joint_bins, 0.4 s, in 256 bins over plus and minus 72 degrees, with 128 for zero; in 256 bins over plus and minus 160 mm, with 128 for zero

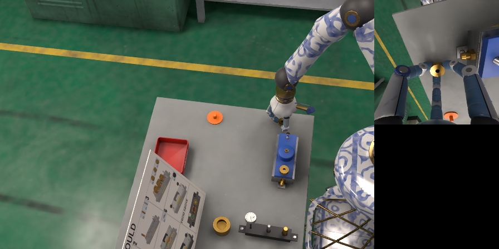R joints 49 46 28 120 -50 27 -31, 404 -166 19, -1 0 -100, 66 75 -1, 23, tips 0 -20 146, 19 11 147, -15 9 146. Torso joints 582. Base. Camera 417 793 1558, 17 -50 -85, -98 -19 -9

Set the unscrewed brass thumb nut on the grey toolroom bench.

128 128 128 128 128 128 128 43 128 121 131 139 134 133 119 131 132 128 128 128 128
